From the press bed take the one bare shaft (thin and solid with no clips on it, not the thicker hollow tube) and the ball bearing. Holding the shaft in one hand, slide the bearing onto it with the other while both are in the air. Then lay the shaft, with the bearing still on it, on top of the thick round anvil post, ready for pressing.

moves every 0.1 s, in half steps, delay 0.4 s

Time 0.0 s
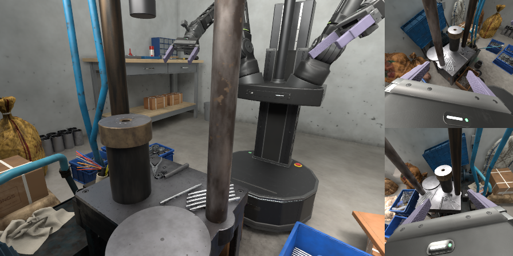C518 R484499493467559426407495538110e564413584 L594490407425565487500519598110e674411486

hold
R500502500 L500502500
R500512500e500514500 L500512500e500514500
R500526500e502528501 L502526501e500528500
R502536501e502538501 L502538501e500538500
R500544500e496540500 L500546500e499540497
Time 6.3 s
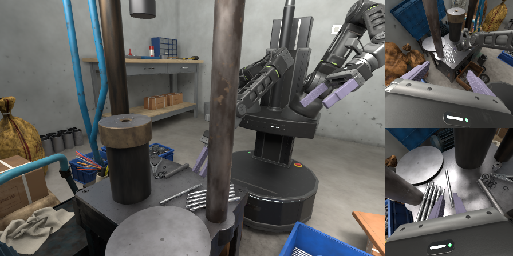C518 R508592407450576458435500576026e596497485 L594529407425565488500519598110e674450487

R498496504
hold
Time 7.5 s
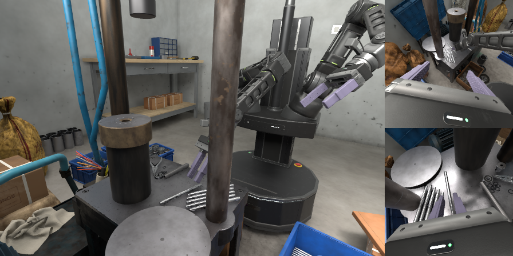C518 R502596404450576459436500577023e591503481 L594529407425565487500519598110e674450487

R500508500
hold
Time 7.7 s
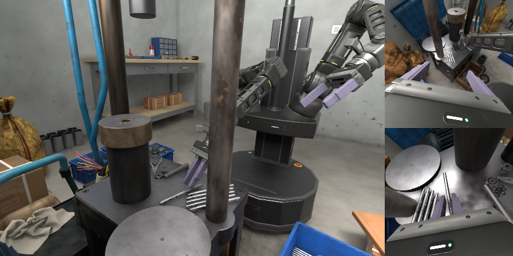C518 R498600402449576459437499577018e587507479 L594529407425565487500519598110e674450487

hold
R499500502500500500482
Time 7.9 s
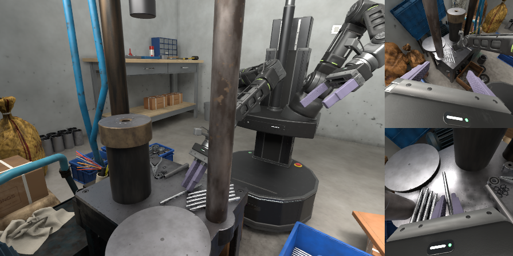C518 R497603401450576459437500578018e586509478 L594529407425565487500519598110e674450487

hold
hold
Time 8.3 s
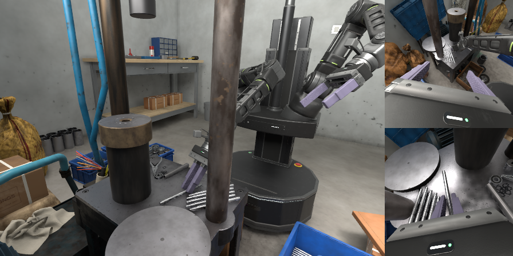C518 R497604401450576459437500577018e585509478 L594529407425565488500519598110e674450487

hold
hold
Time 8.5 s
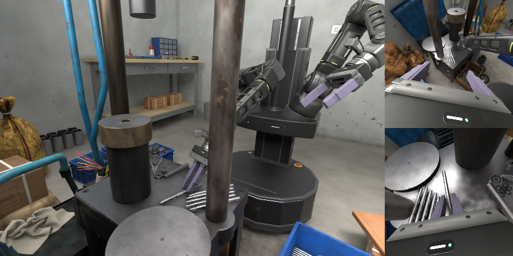C518 R497604401450576459437500577018e585509478 L594529407425565488500519598110e674450487

hold
hold
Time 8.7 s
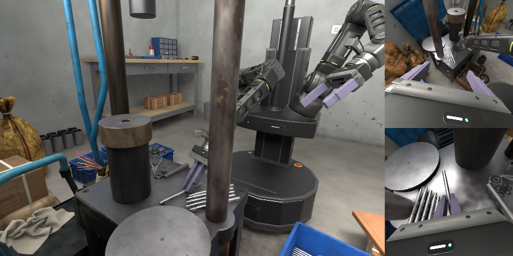C518 R497604401450576459437500577011e585509478 L594529407425565488500519598110e674450487

R504482502 L481506503500500500460
R506464505498500499500 L461518504501500498460
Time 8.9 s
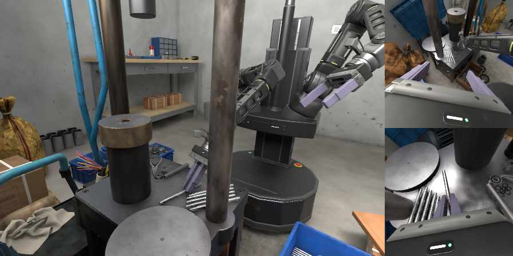C518 R497604401450576459437500578011e585509478 L594529407425565488500519598110e674450487

R509446515495504498500 L439528508503500497460
R511440525492508494500 L422536509503498497500
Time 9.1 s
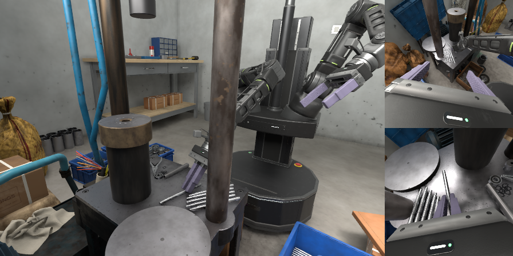C518 R497604401450576459437500578011e585509478 L594529407425565488500519598110e674450487

R513438539484518486500 L411540508502498496460
R515442555476528480500 L406544510502498496460
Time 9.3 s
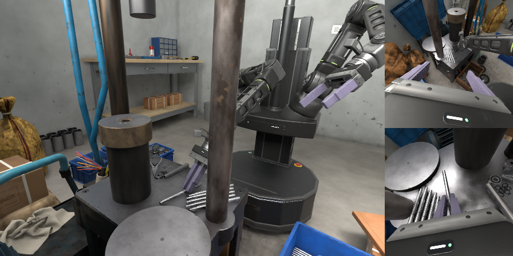C518 R498602401450576459437500577011e586506479 L591530407425565488500519598110e673450484

R515452568470534473500e481400546 L407542511503498497460
R515462579466540469500e504426546 L411540508503498497460
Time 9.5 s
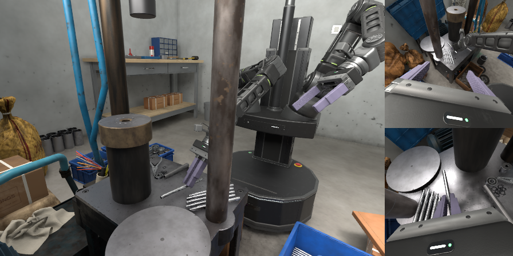C518 R499597403450576458438502578011e587503480 L586533407426566489501518598109e672450482

R512466585465544465500e523450541 L410542510503498497500
R512466585465546460500e499440546 L407544511503498497500
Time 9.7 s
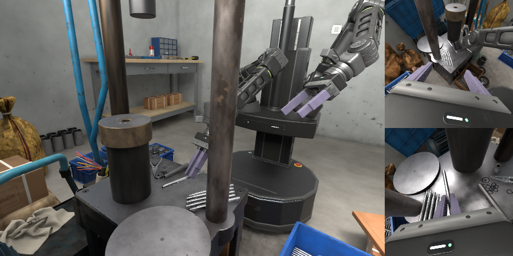C518 R500591406451576457443509582011e588495483 L576538408427567489500516599091e669450475

R510474581470548454500e439410563 L405544512502498496500
R508482576477548453500e387396581 L402544513502498496500
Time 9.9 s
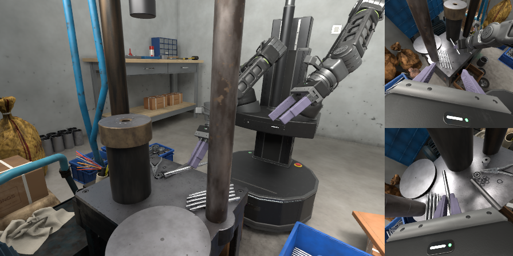C518 R502585413453575454455524586011e586483488 L566543409428568490500515599073e664452468

R507492567485546451500e347408596 L404544514503498497500
R507498558490544449500 L408542514503498497500
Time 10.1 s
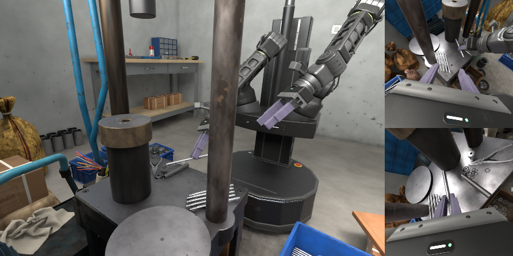C518 R504581423455575452474540588011e590478493 L556548410429569491500513599055e658454462

R503498547494540454500 L415538512502498496500
R498494539498536460500e358492596 L424534514502498496500
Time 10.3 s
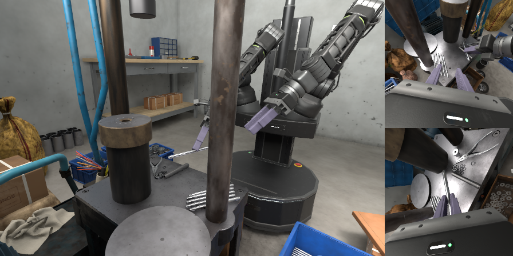C518 R505578431459577450498553585011e585469499 L545553411430571492500511599042e651456456

R499494537501536463500e399506573 L428534514503498497500
R501500542505540460500 L422538513503498497500
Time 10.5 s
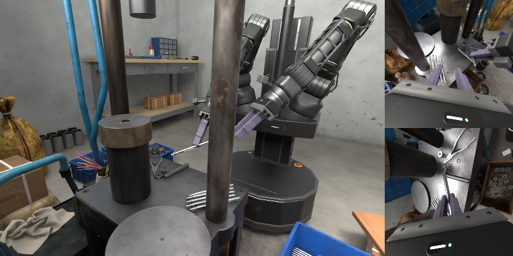C518 R506578439465581452522557579011e569458509 L535558412431572492499510600042e641460452

R500500544505542459500 L412542515503498497500
R504502541507540459500e454516539 L408546520503498497500
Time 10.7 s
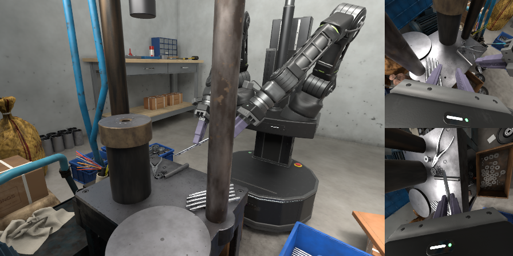C518 R506578445474586456549551571011e544454526 L523564414433574493499508600042e628464450

R503502537508536467500e463516529 L408546520503498497500
R501500527507528475500e472512518 L407544522504498495500
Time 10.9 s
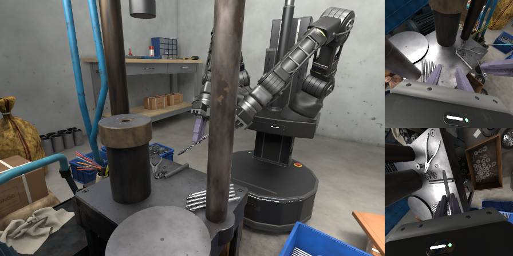C518 R507578448479589459561544566011e539455530 L517567415433574494499507600042e623466450

R501500518505520485500e480508511 L410542521504496495500
R502500510503510493500e489506504 L417540520
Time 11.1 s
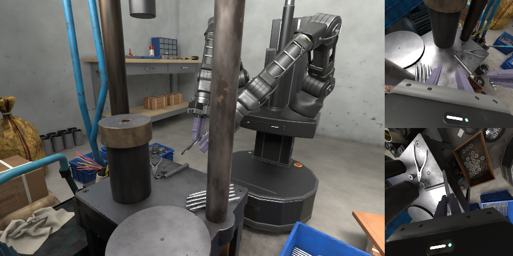C518 R507578453487593464577532556011e533456535 L507572417435575495498505600042e613471451

L426536517501498498500
L445526515503498497500
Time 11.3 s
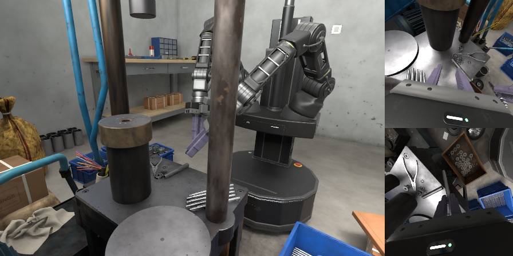C518 R507579457495595469587519545011e529457539 L497578419436577496498504600042e603478454

L465516510
L483506503
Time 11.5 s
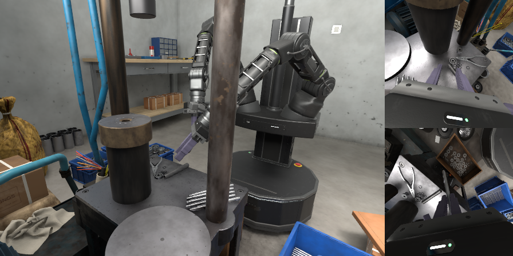C518 R507579459499596471592513538011e527458540 L486583422438578497497502600042e593485458

hold
hold
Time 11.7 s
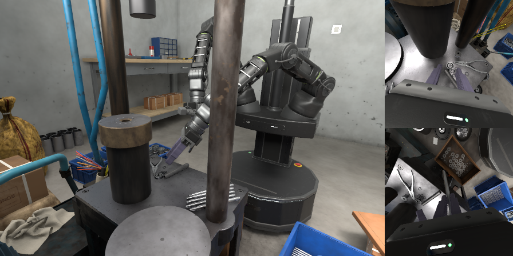C518 R507579460500596471592511537011e527458541 L478587424439579497496501600042e586494461

hold
hold
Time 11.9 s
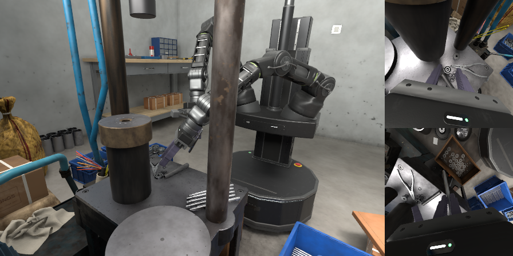C518 R507579460500596471592511537011e527458541 L473589425440580498496500600042e583500463

hold
L503496499
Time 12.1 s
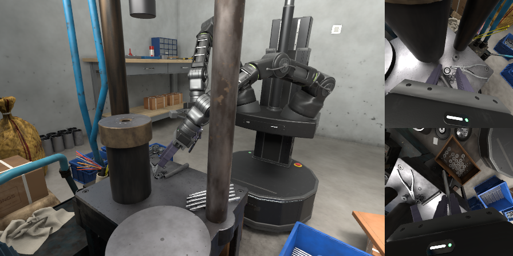C518 R507579460500596471592511537011e527458541 L473590425439579497495500600042e583501463

R503498499 L503494499
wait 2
L502498501
